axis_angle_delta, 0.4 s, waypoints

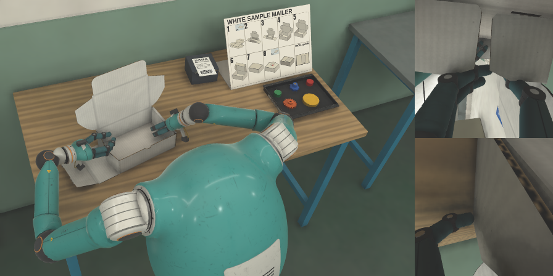R 512 -124 819, 57 34 -75, -24 94 24, 27, tips 0 -22 130, 12 23 131, -12 22 131. L 489 86 883, 8 -98 -21, 99 9 -6, 21, tips 0 38 152, 12 5 140, -12 -4 145. Base. Camera -516 472 2123, 52 -42 -75, -54 -83 10

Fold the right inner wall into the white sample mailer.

right position: -0.2 -0.5 0.6; rotation: 0.02 1.00 0.08 6.0; gripper: 4.5; thumb: 0.0 -0.7 0.0; index: 0.0 1.2 -0.1; middle: 0.0 0.6 0.0
left position: 0.0 0.0 -1.1; rotation: -0.15 0.99 0.06 1.3; gripper: 2.5; thumb: 0.0 0.3 0.0; index: 0.0 -0.2 0.1; middle: 0.0 0.0 0.0
base: 0.0 0.0 0.0
